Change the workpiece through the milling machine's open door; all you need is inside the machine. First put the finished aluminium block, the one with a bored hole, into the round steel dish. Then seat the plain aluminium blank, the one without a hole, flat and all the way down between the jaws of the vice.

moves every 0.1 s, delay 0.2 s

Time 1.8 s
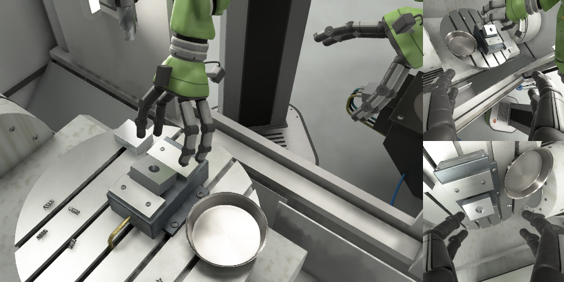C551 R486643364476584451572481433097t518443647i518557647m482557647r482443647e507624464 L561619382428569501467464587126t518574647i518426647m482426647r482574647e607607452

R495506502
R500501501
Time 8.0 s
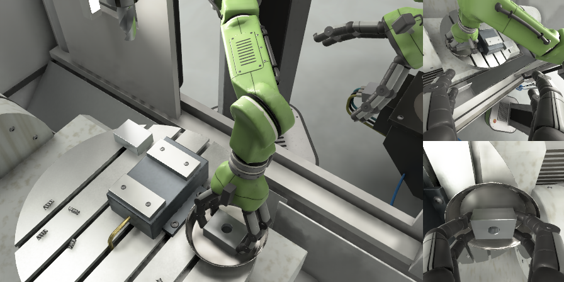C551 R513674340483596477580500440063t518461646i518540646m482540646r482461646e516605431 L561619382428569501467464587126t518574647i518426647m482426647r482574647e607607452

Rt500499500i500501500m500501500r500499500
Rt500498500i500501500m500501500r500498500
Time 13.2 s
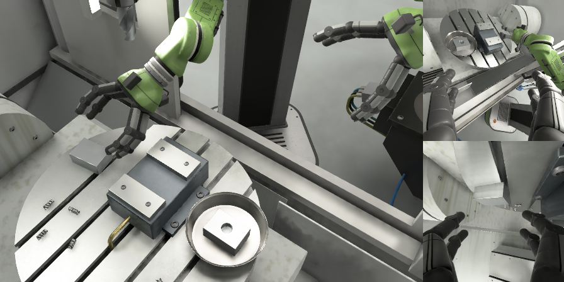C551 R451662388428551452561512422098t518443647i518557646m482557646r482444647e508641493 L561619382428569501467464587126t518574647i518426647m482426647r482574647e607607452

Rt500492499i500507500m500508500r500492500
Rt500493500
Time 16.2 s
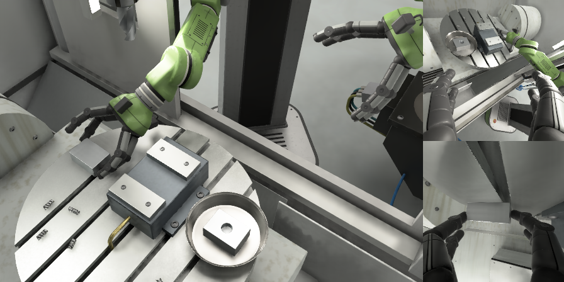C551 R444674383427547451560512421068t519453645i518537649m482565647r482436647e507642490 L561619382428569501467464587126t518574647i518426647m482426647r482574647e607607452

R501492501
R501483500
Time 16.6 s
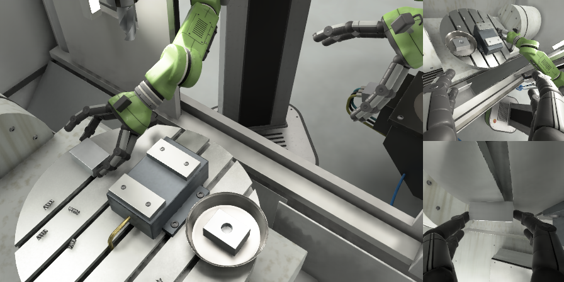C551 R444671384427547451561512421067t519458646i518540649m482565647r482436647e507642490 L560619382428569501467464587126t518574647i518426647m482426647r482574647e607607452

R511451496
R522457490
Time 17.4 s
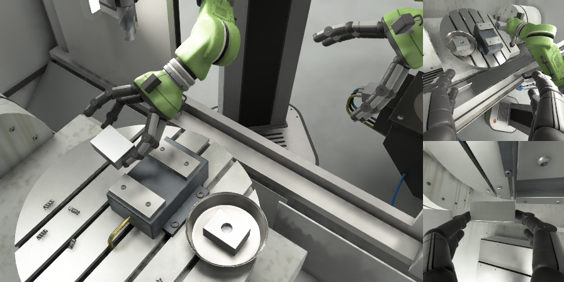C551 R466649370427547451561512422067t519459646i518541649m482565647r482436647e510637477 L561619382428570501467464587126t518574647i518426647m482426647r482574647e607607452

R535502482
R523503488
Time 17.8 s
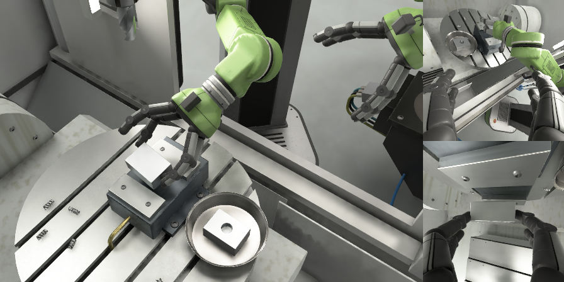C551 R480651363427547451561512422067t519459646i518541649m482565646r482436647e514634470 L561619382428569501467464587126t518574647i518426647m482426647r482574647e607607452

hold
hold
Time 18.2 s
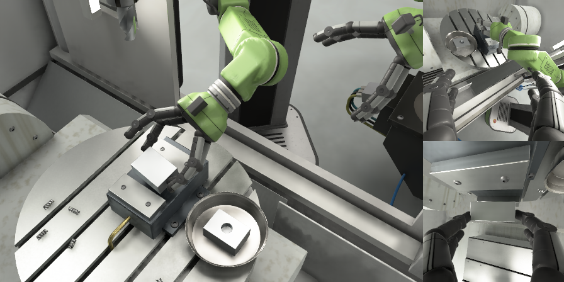C551 R481651362427547450561512422067t519459646i518541649m482565646r482436647e515634469 L561619382428569501467464587126t518574647i518426647m482426647r482574647e607607453

R499510510491492502500
R500511506494495501500
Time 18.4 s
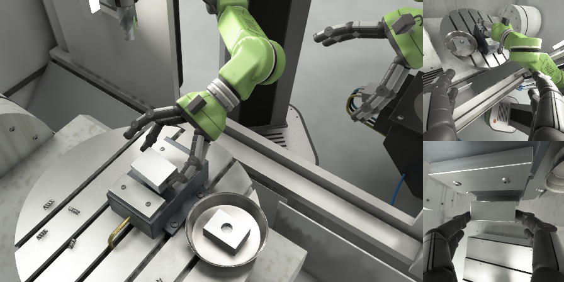C551 R481652362429544445565510424067t519459646i518541649m482565646r482436647e515635471 L561620382428569501467464587126t518574647i518426647m482426647r482574647e607607452

R500512503
R500511501499499500500
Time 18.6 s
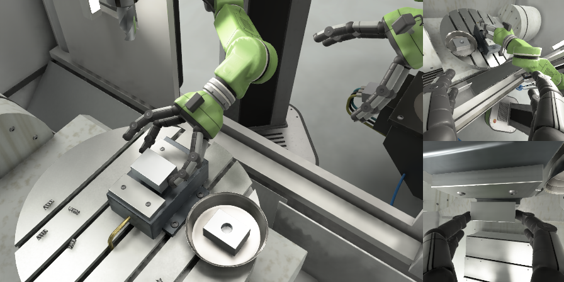C551 R481654364432540439568506427067t519459646i518541649m482565646r482436647e513638477 L561619382428569501467464587126t518574647i518426647m482426647r482574647e607607452

R501505501
hold
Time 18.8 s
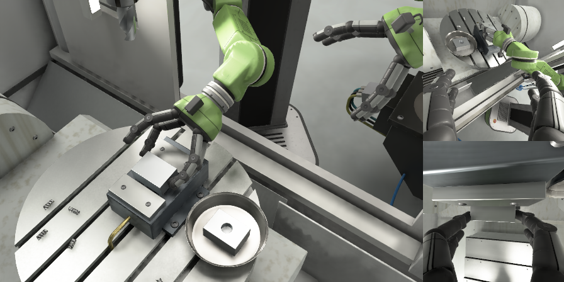C551 R481657364432539438569505428067t519459646i518541649m482565646r482436647e513639479 L561619382428569501467464587126t518574647i518426647m482426647r482574647e607607452

R501500502
hold
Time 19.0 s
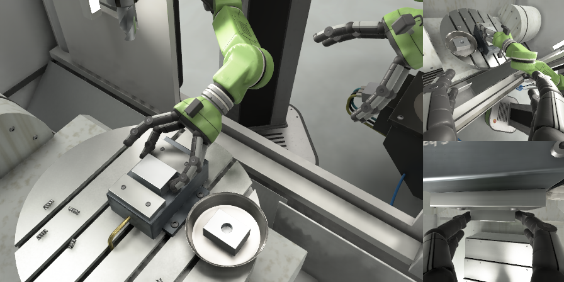C551 R481658364432539438569505428067t519459646i518541649m482565646r482436647e513639480 L561619382428569501467464587126t518574647i518426647m482426647r482574647e607607452

Rt500490500i500510500
Rt500482499i500518498
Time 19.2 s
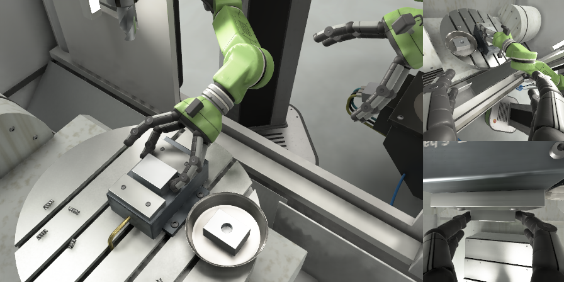C551 R481658364432539438569504428067t519459646i518541649m482565646r482436647e513639480 L561619382428569501467464587126t518574647i518426647m482426647r482574647e607607452

Rt500477497i500518498
Rt500485499i500518497
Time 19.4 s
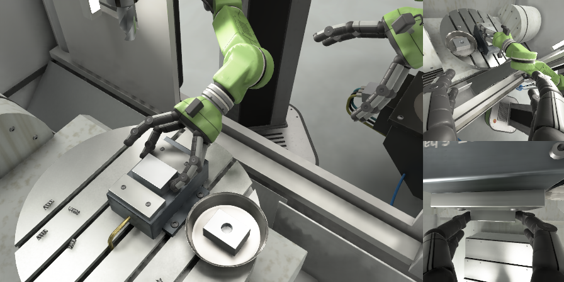C551 R481658364432539438569505428072t519456646i518544649m482565646r482436647e513639480 L561619382428569501467464587126t518574647i518426647m482426647r482574647e607607452

Rt500494501i500506499
R500499501t500501503i500500499
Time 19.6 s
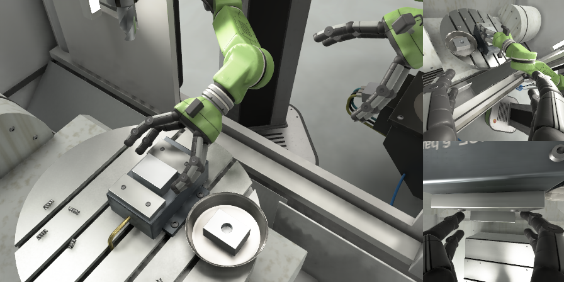C551 R481658364432539438569505428101t519440644i518557648m482565646r482436647e513639480 L561619382428569501467464587126t518574647i518426647m482426647r482574647e607607452

Ri500496500
hold
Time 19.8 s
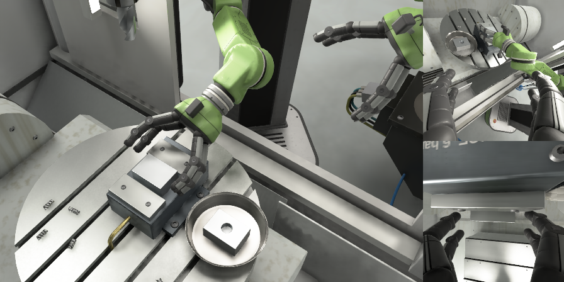C551 R481658364432539438569505428108t519437646i518561647m482565646r482436647e513639480 L561619382428569501467464587126t518574647i518426647m482426647r482574647e607607452

hold
Ri500499500
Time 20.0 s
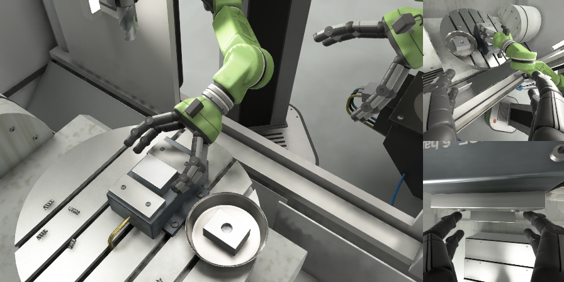C551 R481658364432539438569505428104t519439647i518559647m482565646r482436647e513639480 L561619382428569501467464587126t518574647i518426647m482426647r482574647e607607452

hold
hold
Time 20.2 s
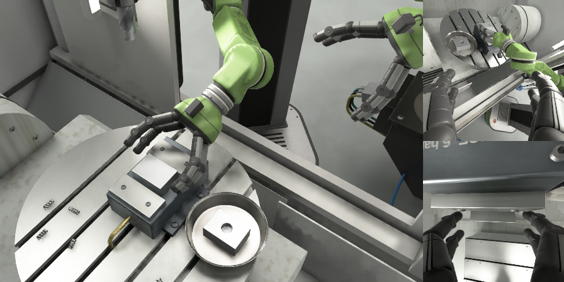C551 R481658364432539438569505428103t519439647i518558647m482565646r482436647e513639480 L561619382428569501467464587126t518574647i518426647m482426647r482574647e607607452

R500490502502500497500
R501479503506500493500
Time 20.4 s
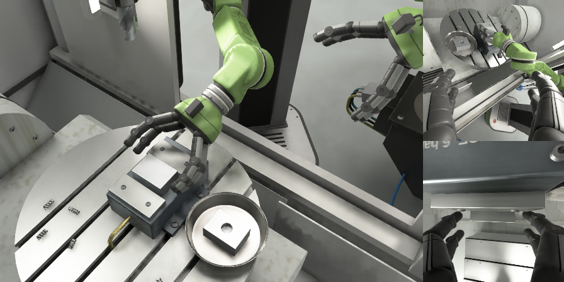C551 R481658364432539438569505428103t519439647i518558647m482565646r482436647e513639480 L561619382428569501467464587126t518574647i518426647m482426647r482574647e607607452

R503470506509499490500
R506466509511498487500
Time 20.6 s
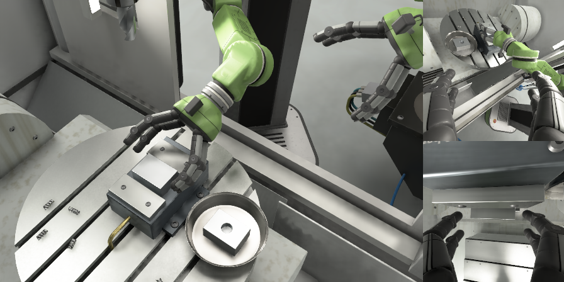C551 R481656364434542438569504428103t519439647i518558647m482565646r482436647e513639479 L561619382428569501467464587126t518574647i518426647m482426647r482574647e607607452

R510466514512498486500
R512467517513498486500
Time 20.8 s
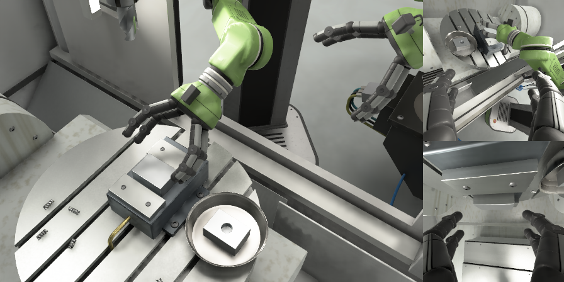C551 R482650366438552441570504429103t519439647i518558647m482565646r482436647e513637478 L561619382428569501467464587126t518574647i518426647m482426647r482574647e607607452

R513470520513499486500e500483482
R514473521513499486500e499483482
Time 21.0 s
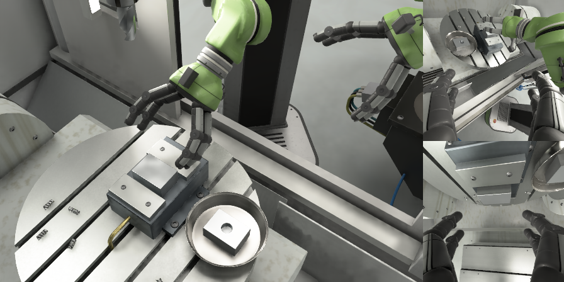C551 R484643369445562445572502431103t519439647i518558647m482565646r482436647e512634475 L561619382428569501467464587126t518574647i518426647m482426647r482574647e607607452

R514479519511499488500
R511485516509499490500
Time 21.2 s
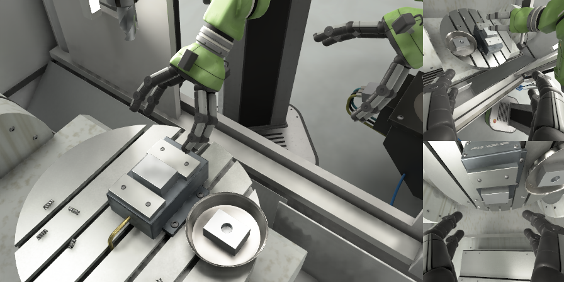C551 R487638373452572450573501432103t519439647i518558647m482565646r482436647e512630473 L561619382428569501467464587126t518574647i518426647m482426647r482574647e607607452

R506492511506500494500
hold
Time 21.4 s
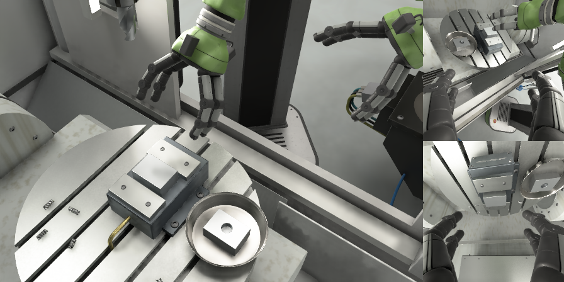C551 R490634376458579455574500433103t519439647i518558647m482565646r482436647e512627470 L561619382428569501467464587126t518574647i518426647m482426647r482574647e607606453

hold
hold
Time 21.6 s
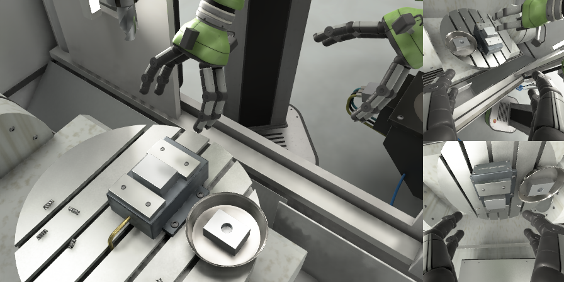C551 R491633378461582457574500433103t519439647i518558647m482565646r482436647e512625469 L561619382428569501467464587126t518574647i518426647m482426647r482574647e607606453

hold
hold
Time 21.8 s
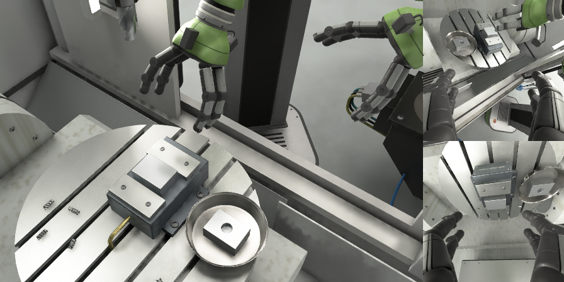C551 R491633378461582458574500432103t519439647i518558647m482565646r482436647e512625469 L561619382428569501467464587126t518574647i518426647m482426647r482574647e607606453

hold
hold
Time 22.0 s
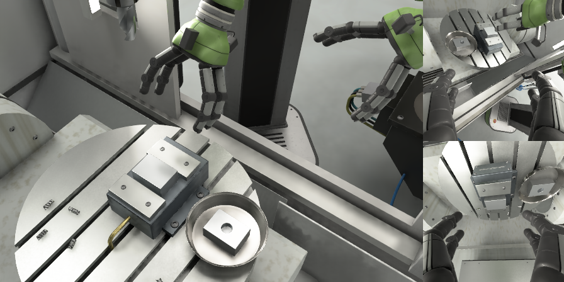C551 R491633378461582458574500432103t519439647i518558647m482565646r482436647e512625469 L561619382428569501467464587126t518574647i518426647m482426647r482574647e607606453

hold
hold
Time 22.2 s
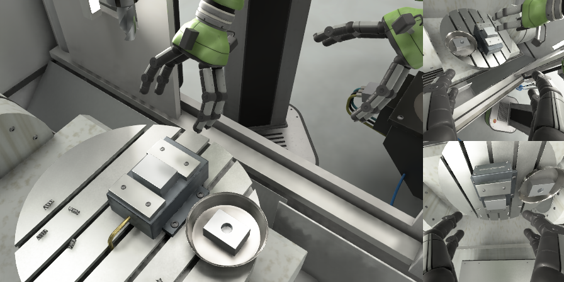C551 R491633378461582458574500432103t519439647i518558647m482565646r482436647e512625469 L561619382428569501467464587126t518574647i518426647m482426647r482574647e607606453

hold
hold
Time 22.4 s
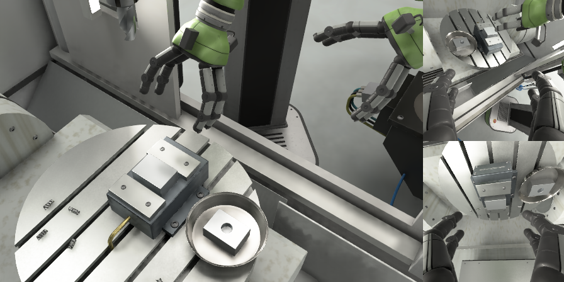C551 R491633378461582458574500432103t519439647i518558647m482565646r482436647e512625469 L561619382428569501467464587126t518574647i518426647m482426647r482574647e607606453

hold
hold
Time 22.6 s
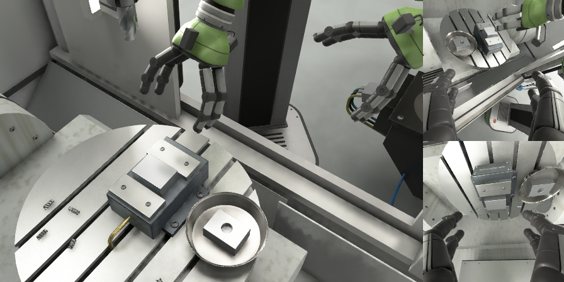C551 R491633378461582458574500432103t519439647i518558647m482565646r482436647e512625469 L561619382428569501467464587126t518574647i518426647m482426647r482574647e607606453

hold
hold
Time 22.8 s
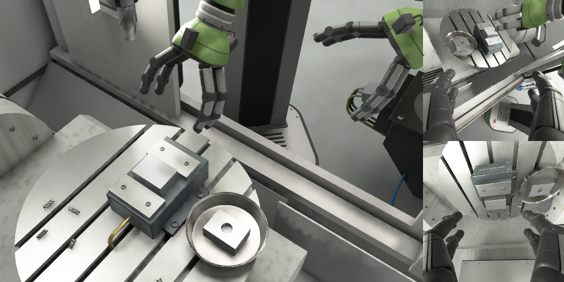C551 R491633378461582458574500432103t519439647i518558647m482565646r482436647e512625469 L561619382428569501467464587126t518574647i518426647m482426647r482574647e607606453

hold
hold
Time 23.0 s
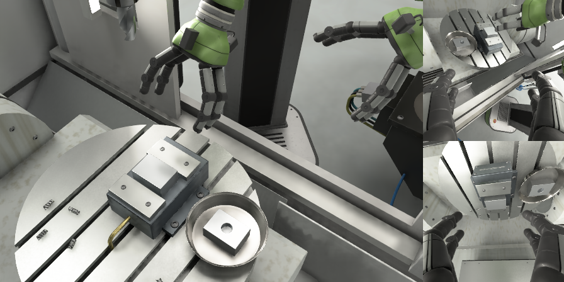C551 R491633378461582458574500432103t519439647i518558647m482565646r482436647e512625469 L561619382428569501467464587126t518574647i518426647m482426647r482574647e607606453

done
